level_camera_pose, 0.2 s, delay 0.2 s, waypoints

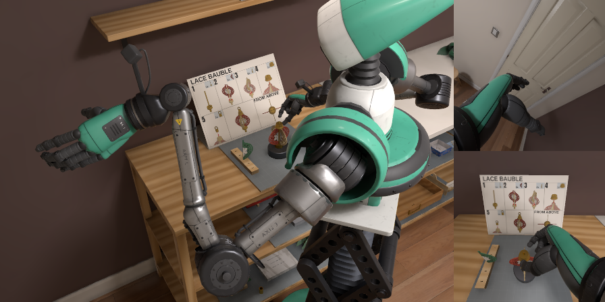R 157 901 1385, -57 81 -12, -22 -1 98, 21, tips 15 22 125, 15 72 126, 6 44 74, -10 41 66, -21 39 59. L -328 434 664, -83 31 46, 45 -10 89, 96, tips 15 12 123, 21 -106 124, 4 -106 125, -13 -107 122, -28 -104 102. Base. Camera 1875, -4 60 80, 100 6 0
R539725596443581488478499598021t500500500i500500500m500500500r500500500l500500500 L418609416417531546545490589096t500500500i500500500m500500500r500500500l500500500 B500500500

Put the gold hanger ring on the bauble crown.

R549727596448581474454499589011t500506499i500495499m500500499r500500499l501500499 L418609416417532545544489589096
